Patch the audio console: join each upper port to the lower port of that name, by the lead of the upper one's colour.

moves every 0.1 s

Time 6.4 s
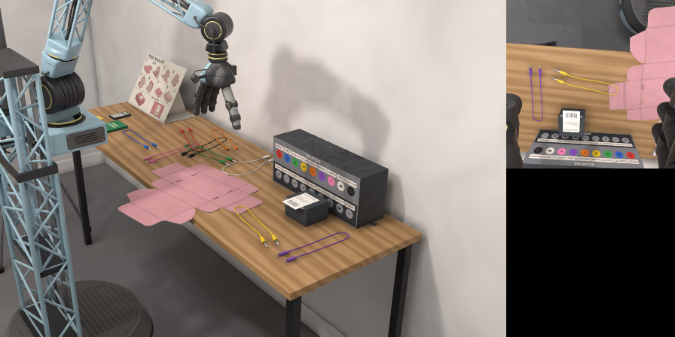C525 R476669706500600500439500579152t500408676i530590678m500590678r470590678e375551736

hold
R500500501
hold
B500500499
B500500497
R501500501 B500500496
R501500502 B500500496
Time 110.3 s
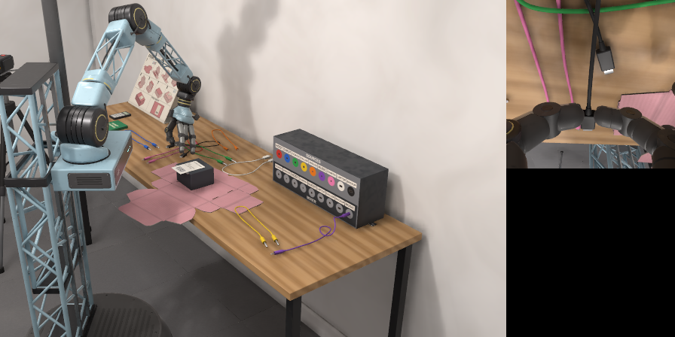C525 R413766876476593472566495425009t500481659i530598675m500514661r470597675e384618830

R462494493499504500500i500498501m500469477r500499500e478486495
R462494492500504501500e479485494
R463493491500504501500t500522485i500498501r500498501e481484492
R463491489500504500500
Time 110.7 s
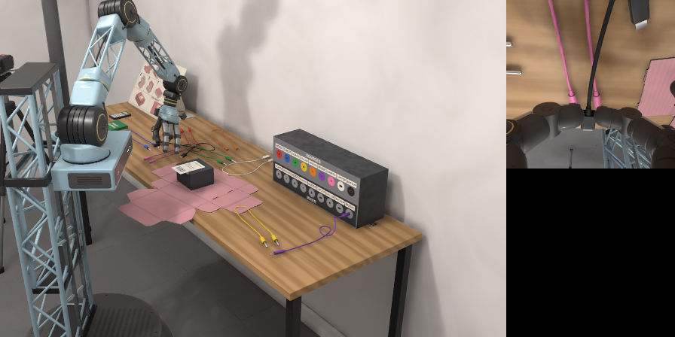C525 R399763874474593473562495422009t500481659i530597676m500514661r470596675e376612828

R462490488500505500500
R462488486500505500500
R462488485500505501500
R461487485499505501500
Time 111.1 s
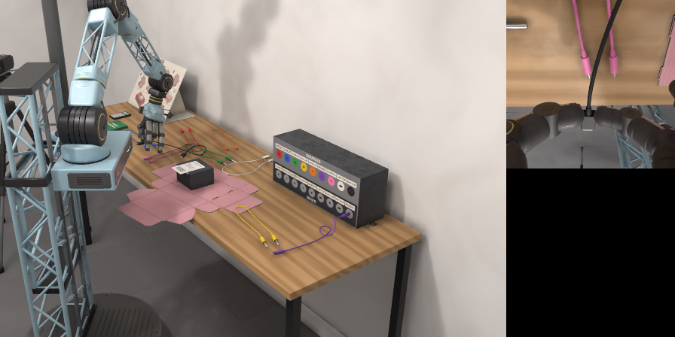C525 R382758867472593475556495417009t500481659i530595676m500514661r470595676e368604822

R462487484499505500500
R462487484500504500500
R462488484500504501500
R466489486500504501500
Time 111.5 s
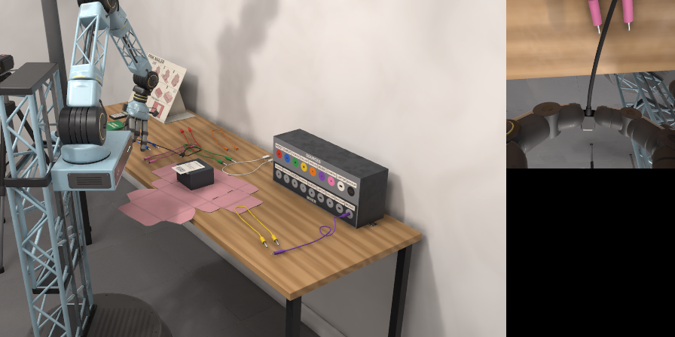C525 R366753861470593477550495414009t500481659i530595676m500514661r470595676e361596815

R471490489500504500500
R479492492500503500500
R487495494
R494498497
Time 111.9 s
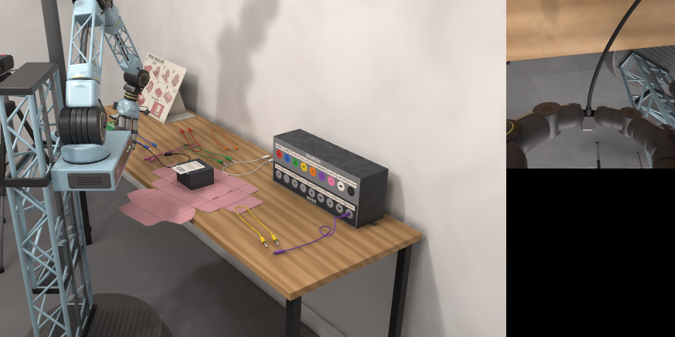C525 R358751858470593478547495412009t500481659i530595676m500514661r470595676e357592810

hold
hold
hold
R501499500
R503494499499498501500
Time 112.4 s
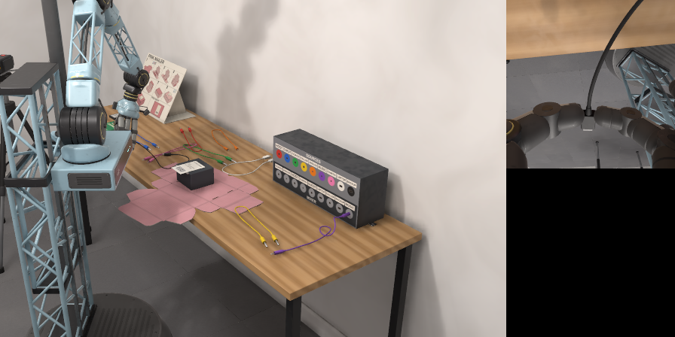C525 R358750858469593478548495412009t500481659i530595676m500514661r470595676e357592810

R506487498499496501500
R512476496500492502500e502491489
R516466495500489503500
R520458494499486504500
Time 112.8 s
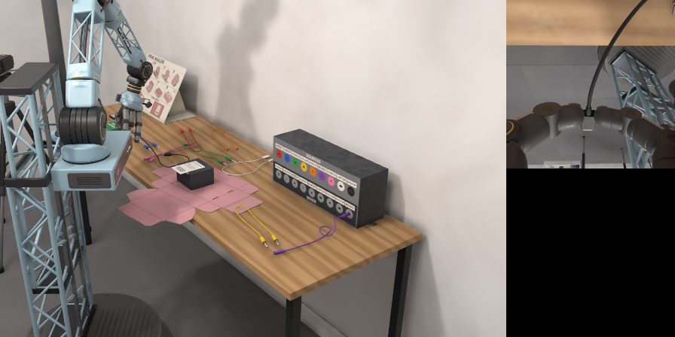C525 R363739856469592474558496419009t500481659i530595676m500514661r470595676e358588805

R523453494498484504500e515485480
R524450493497482504500
R525448493497482504500
R524448492497482504500
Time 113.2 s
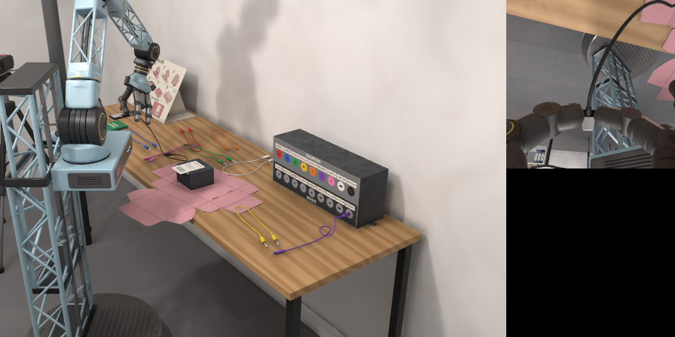C525 R373719853472589464576498435009t500481659i530595676m500514661r470595676e363582797

R525448493496482504500
R525448493496481504500
R525448493496481503500
R525448493496482502500
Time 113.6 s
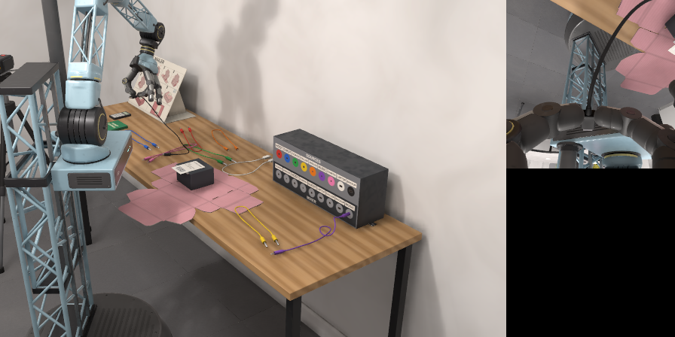C525 R384697850479586454590500457009t500481659i530595676m500514661r470595676e366577789

R526448494496483502500
R527449496496483502500
R527449497496483501500
R526448497497484500500
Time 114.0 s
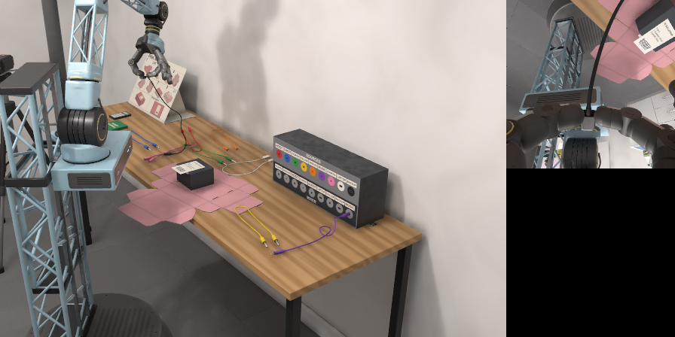C525 R395676849489584447598500480009t500481659i530595676m500514661r470595676e368575784

R526448497497484500500
R527449497497484500500e499497493
R527449496496484500500
R527449497497484500500
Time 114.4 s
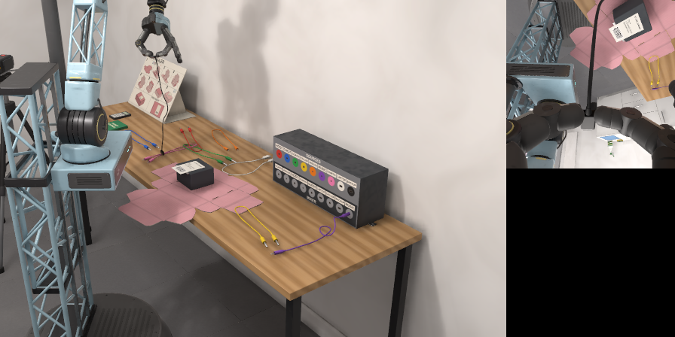C525 R406655847501582443600500502009t500481659i530595676m500514661r470595676e368573780

R527449497497483500500
R527449496497483499500
R526449497497484499500
R524454498497486499500
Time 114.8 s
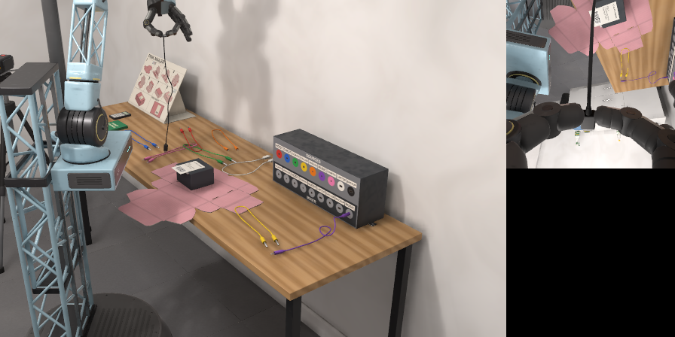C525 R417634846514581442597500524009t500481659i530595676m500514661r470595676e370571777

R521460498497487499500
R515471498498490499500
R510480499499493499500
R505491499
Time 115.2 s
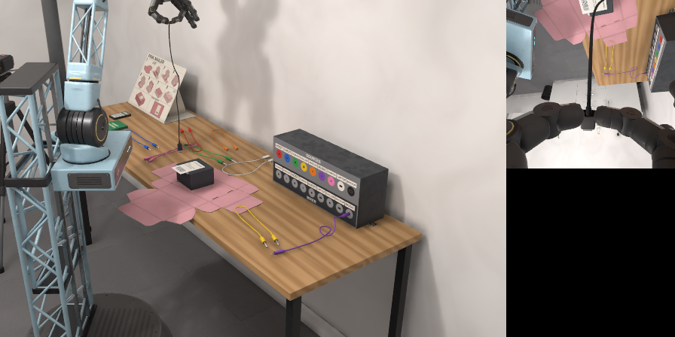C525 R424623846522579443593500536009t500481659i530595676m500514661r470595676e370571775

R502497500499499500500
hold
hold
hold
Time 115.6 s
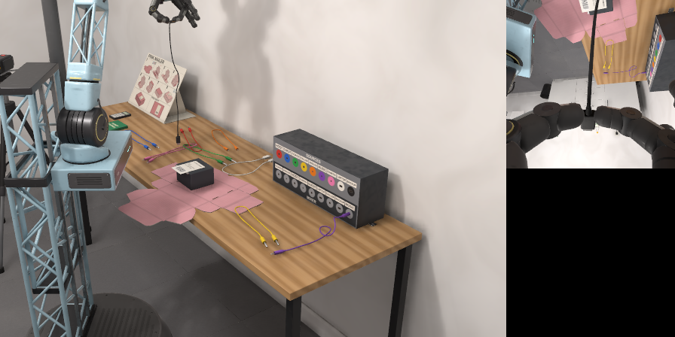C525 R424623846522579443593500536009t500481659i530595676m500514661r470595676e370571776

R502500498
R505500495500499500500
R508500492500498500500
R510500489500497500500t500522484i500499500m500469478
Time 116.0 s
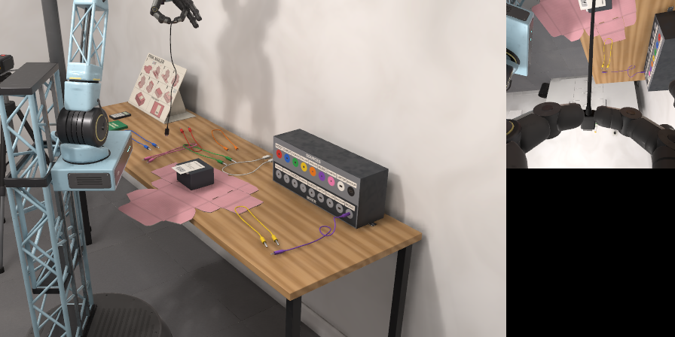C525 R425623844523579443593500537009t500481659i530595676m500514661r470595676e371571774

R513500487500496500500
R517500485500495499500
R520500482500494499500
R521500479500494500500
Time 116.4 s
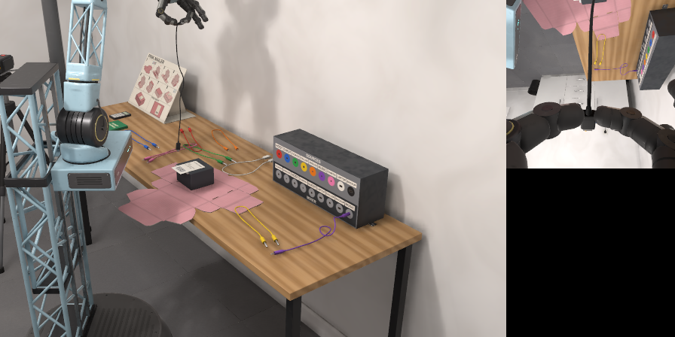C525 R433623837528578445590500544009t500481659i530594676m500514661r470595676e371569769

R524501476500493500500
R527501474500493499500
R530500471500492499500
R534500468499491499500
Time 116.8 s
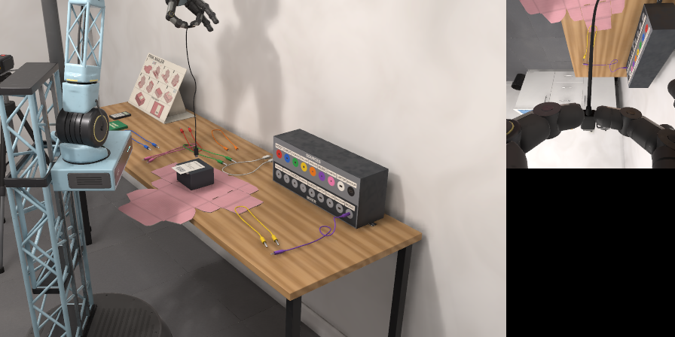C525 R445624826533578447584500554009t500481659i530594676m500514661r470595676e371566760

R537500465499489499500
R539501463500489499500
R540500461500488499500
R542501460500488499500
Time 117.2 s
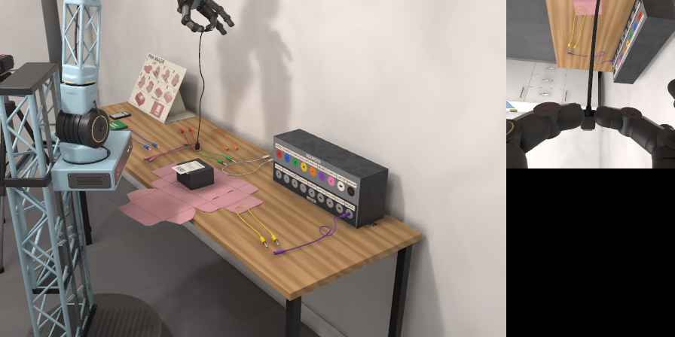C525 R462624811542577453575500567009t500481659i530594676m500514661r470595676e370563748

R543501459500488499500
R543501459500488499500
R542500459500488499500
R542500459499488499500
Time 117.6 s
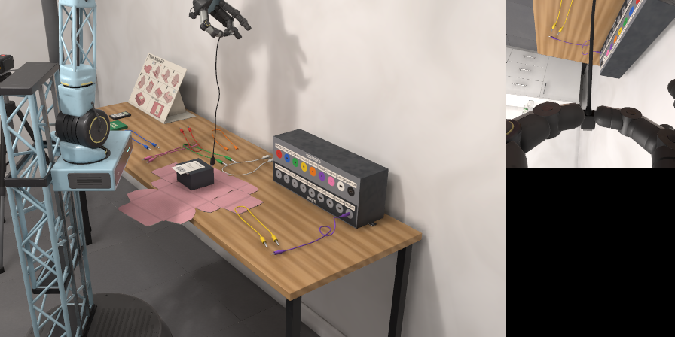C525 R480624795550577460563500578009t500481659i530594676m500514661r470595676e368562738

R543500460500488499500
R544501460500487498500
R543501459500487498500
R542501459500488498500
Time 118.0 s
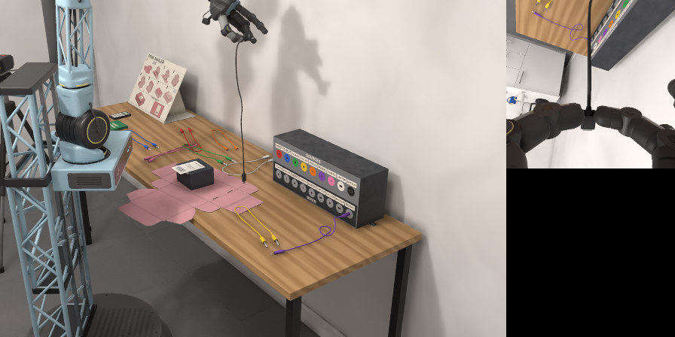C525 R497625778557576469548500588009t500481659i530594676m500514661r470595676e366561731

R543500460500488499500
R541500462500489499500
R526500475500492499500
R510500490
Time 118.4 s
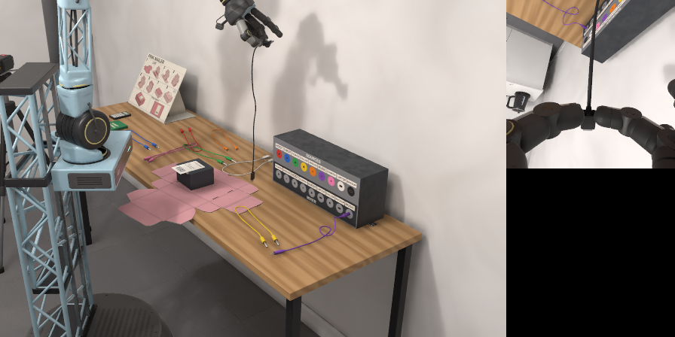C525 R511626766560576476536500593009t500481659i530594676m500514661r470595676e367561729

hold
hold
hold
hold
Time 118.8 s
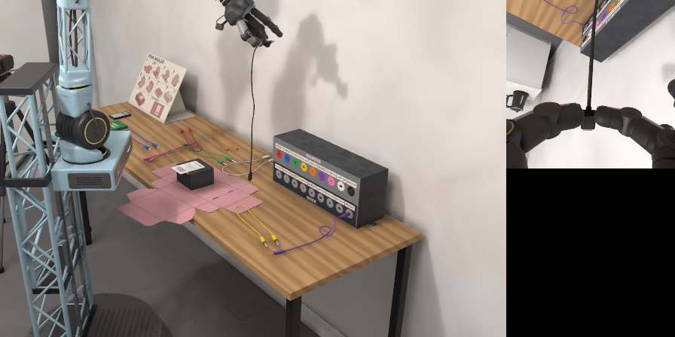C525 R511625766561576476536500593009t500481659i530594676m500514661r470595676e366561729

R517500485500496499500
R534501468500491499500
R545501457500488499500
R544501458500488499500
